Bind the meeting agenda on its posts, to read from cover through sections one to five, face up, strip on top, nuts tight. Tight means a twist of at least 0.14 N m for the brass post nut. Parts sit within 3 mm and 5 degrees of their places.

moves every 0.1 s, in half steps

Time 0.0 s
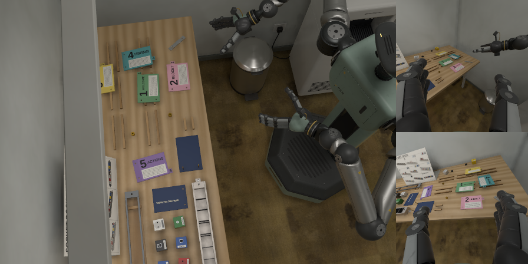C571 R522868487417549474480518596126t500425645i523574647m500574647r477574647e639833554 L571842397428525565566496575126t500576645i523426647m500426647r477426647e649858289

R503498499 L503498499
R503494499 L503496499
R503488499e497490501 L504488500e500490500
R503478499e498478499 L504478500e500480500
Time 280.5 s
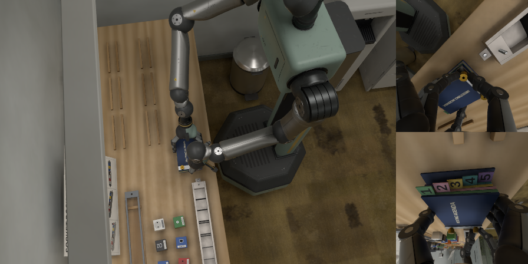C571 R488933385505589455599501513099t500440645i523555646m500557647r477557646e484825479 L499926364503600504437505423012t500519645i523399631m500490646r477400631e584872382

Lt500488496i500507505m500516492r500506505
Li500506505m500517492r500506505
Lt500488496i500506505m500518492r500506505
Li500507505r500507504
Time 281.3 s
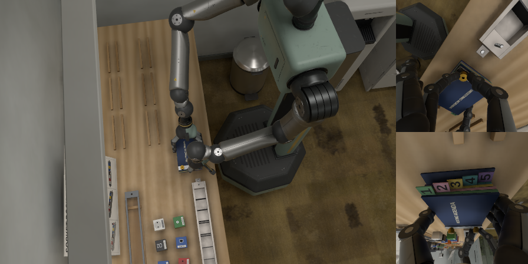C571 R488933385505589455599501513099t500440645i523555646m500557647r477557646e484825479 L499926363503600503422504437011t500518644i523412641m500489646r477416642e584872382

L500500500500546500500t500489496i500504502m500518492r500507503
L502498501500528500500t500490497i500500499m500516493r500505503
L502498501500510500500t500489496i500501500m500518492
Lt500486494i500504502m500521489r500502501
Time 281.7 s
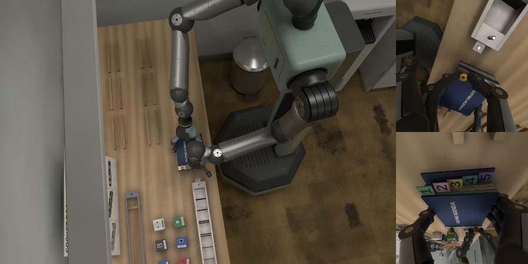C571 R488933385505589455599501513099t500440645i523555646m500557647r477557646e484825479 L499926363503600502413504452011t500518645i523416642m500489646r477421645e583872383

Lt500484493i500506503m500525487
L500500500500506500500t500480491m500529483
L500500500500534500500t500478490m500532481
L500498500500562500500t500478489i500502501m500533479
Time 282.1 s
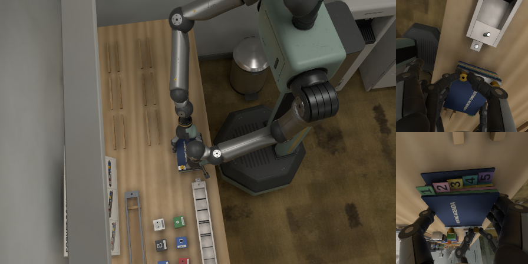C571 R488933385505589455599501513099t500440645i523555646m500557647r477557646e484825479 L499926363504600501405504468010t500518644i523421645m500490646r477422645e582872383

L500498500502574501500t500480491i500502501m500530483
L502500501502572501500t500486494i500503501m500522489r500502501e492498498
L502498501500546500500t500491497m500516493
Lt500488496i500501500m500520491r500501501
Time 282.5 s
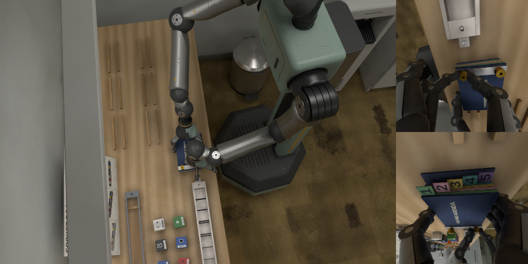C571 R488933385505589455599501513099t500440645i523555646m500557647r477557646e484825479 L498926363504600500400504509011t500518644i523424646m500489646r477424645e580871383

Lt500485494m500523488
Lt500482492i500499499m500526486r500499500
Lt500486494i500499500m500521489
L502500501t500495498i500500501m500507497
Lt500501500i500501500m500499500r500501500
Lt500501500
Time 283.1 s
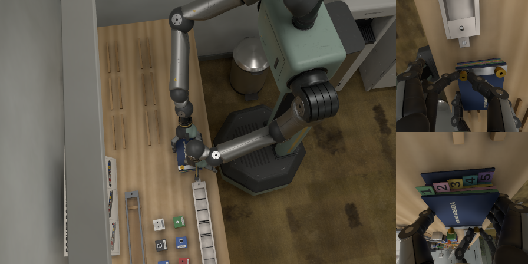C571 R488933385505589455599501513099t500440645i523555646m500557647r477557646e484825479 L498926363504600500400504509014t500519645i523424646m500488647r477423646e580871383

Lt500501500
Lt500501500m500499500
Lt500503500m500497500
Lt500507500i500492497m500492499r500491496
Lt500507500i500482491m500492500r500486493
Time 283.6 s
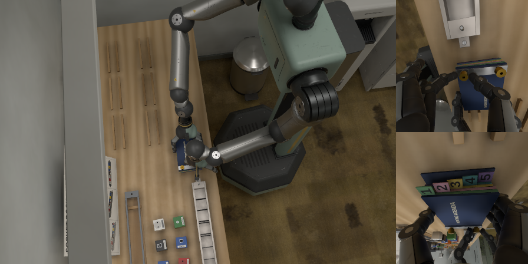C571 R488933385505589455599501513099t500440645i523555646m500557647r477557646e484825479 L499926363504600500400504509023t500523644i523420644m500483646r477419644e580871383

Lt500507500r500484490
Lt500506500i500487491r500487491
Li500489492m500499500r500488492
Lt500503501i500491493r500490493
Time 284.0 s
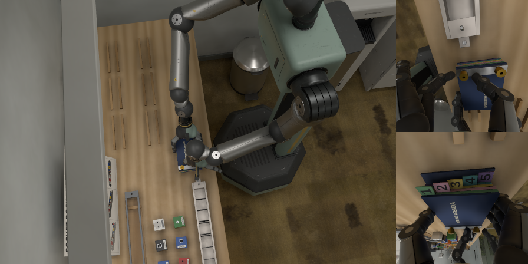C571 R488933385505589455599501513099t500440645i523555646m500557647r477557646e484825479 L499926363504600500400504509032t500529644i523401633m500479647r477401632e580871383

Lt500501501i500494495
Lr500498498
Lt500500501i500497497
Lt500499501r500499499
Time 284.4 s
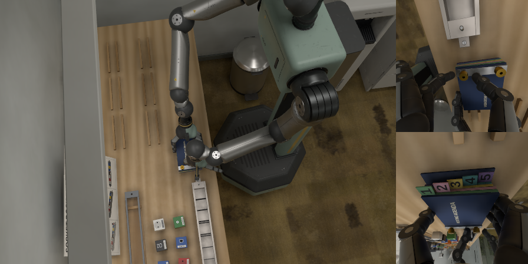C571 R488933385505589455599501513099t500440645i523555646m500557647r477557646e484825479 L499926363504600500400504509032t500528645i523400632m500479647r477400631e580871383

L500500500r500497497
L501498498500494500500t500499500
L503498499500466500500t500499500r500497497
L502498501500434500500t500498500
L502498501498420499500
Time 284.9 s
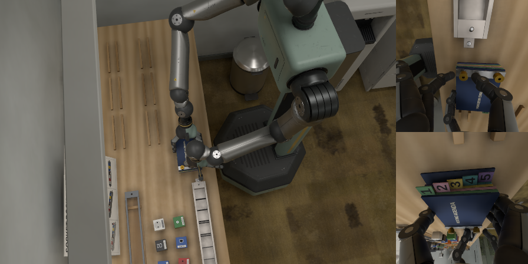C571 R488933385505589455599501513099t500440645i523555646m500557647r477557646e484825479 L499925363504600501402504483031t500527645i523400631m500479647r477399631e581871383

L502498501498418499500t500497499
L502498501500418500500t500497499
L502498501500424500500t500497500
L502498501500454500500
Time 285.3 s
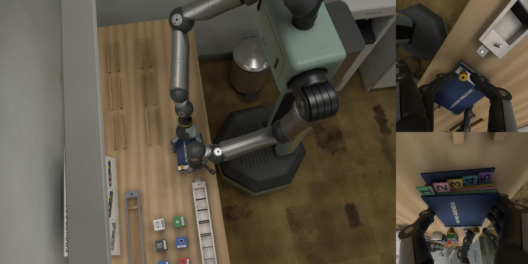C571 R488933385505589455599501513099t500440645i523555646m500557647r477557646e484825479 L499925363503600503429504430028t500524645i523400631m500479647r477399631e584872382

hold
L502500501t500499500
hold
hold
L502500501
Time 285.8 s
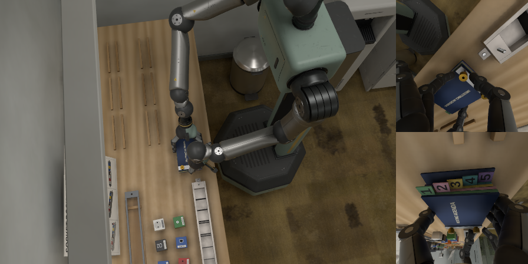C571 R488933385505589455599501513099t500440645i523555646m500557647r477557646e484825479 L499925363502600504434504425027t500523645i523400631m500479647r477399631e584872382

L500502500t500498500i500498498m500502500r500498498
Lt500494500m500505500
hold
Lt500494500m500505500
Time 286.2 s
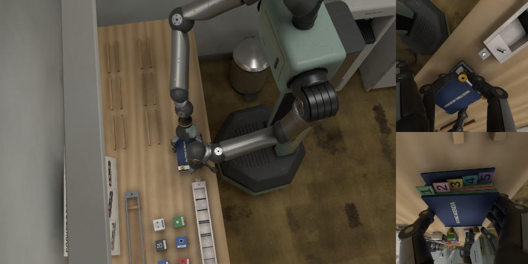C571 R488933385505589455599501513099t500440645i523555646m500557647r477557646e484825479 L499926363502600504434504425019t500519645i523400632m500483647r477400632e584872382

Lt500499500m500505500
Lm500505500
Lm500505500
Lt500498499m500501499
Lt500489496i500499499m500513494r500499499
Lt500480492i500501501m500525487r500502501
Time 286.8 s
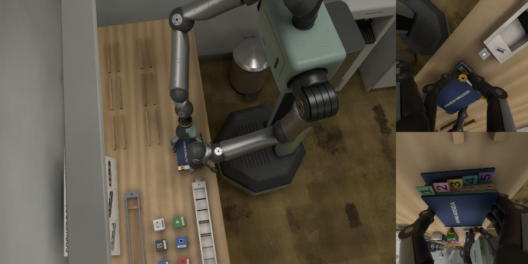C571 R488933385505589455599501513099t500440645i523555646m500557647r477557646e484825479 L499926363502600504434504425013t500519645i523401632m500488646r477400632e584872382

Lt500480491i500505504m500525487r500505504
L501498503t500479491i500506505m500526486r500506505
Lt500477489i500507505m500529483r500504503
Lt500475488i500506504m500532481r500503502
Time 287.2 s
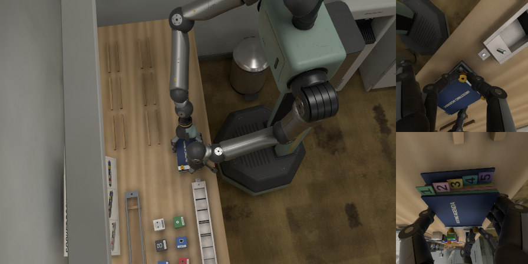C571 R488933385505589455599501513099t500440645i523555646m500557647r477557646e484825479 L499926363502600503434504425011t500517645i523407637m500489646r477408638e584872382

Li500505503
L501498503500504500500i500505503r500502501
L501498503500522500500i500505503r500503502
L500498504500542500500i500505503r500504502
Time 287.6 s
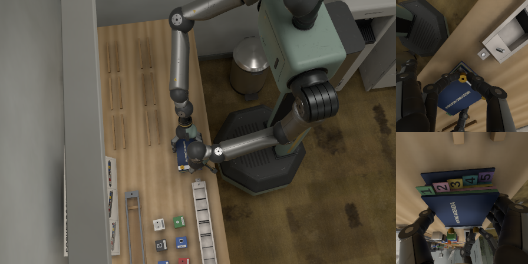C571 R488933385505589455599501513099t500440645i523555646m500557647r477557646e484825479 L499926363503600502429504429010t500517645i523413641m500489646r477411640e584872381

L497498505503550499500
L496498507503548499500t500476488i500503501m500528483r500503502
L495498511502532501500i500502501r500504502
Lt500478489i500502501m500527483
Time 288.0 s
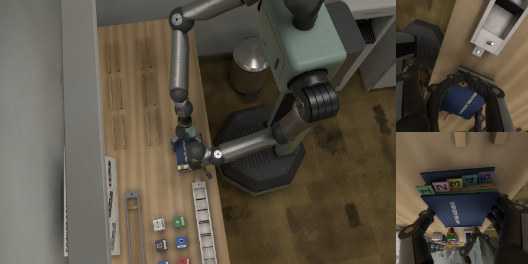C571 R488933386505589455599501513099t500440645i523554646m500557647r477556646e484825479 L500926362505600501411505454000t500510642i523418643m500501641r477415642e583872382

Lt500482491i500503501m500520488r500501501
Lr500502501
Li500502501m500521487r500501500
Li500502501m500521487r500498499
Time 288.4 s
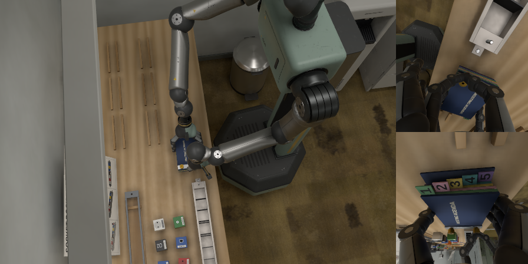C571 R488934386505589455599501513099t500440645i523554646m500557647r477556646e484825479 L500926362504600502411505454000t500510643i523421645m500500641r477419644e583872382

Lt500489494i500495498m500511493r500492495
Rt500528500m500483501 Lt500504500i500486492m500492502r500485490
Lt500515502i500481488m500477505r500487491
Lt500517502m500474505r500489492
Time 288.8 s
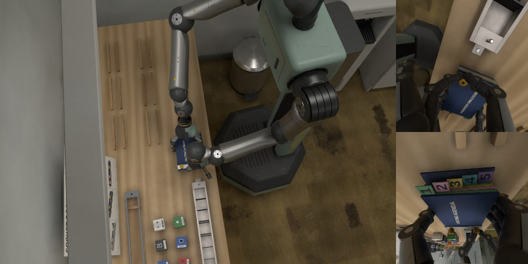C571 R488933386505589455599501513099t500440645i523554646m500557647r477556646e484825479 L499926363504600502411504455011t500517644i523406636m500488645r477404635e583872382

Lt500516502i500489491m500476504r500492493
Lt500512501i500493494m500491501
Lm500499500
Lr500497498
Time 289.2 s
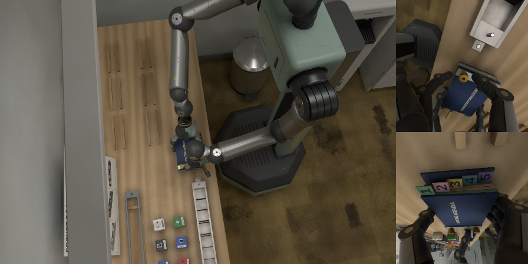C571 R488933386505589455599501513099t500440645i523554646m500557647r477556646e484825479 L498926364504600502411504455037t500529645i523398629m500475647r477401632e582872382

L501496498
L501488498t500502501r500496497
L501472498t500497500m500501500r500498498
L502462501t500495500
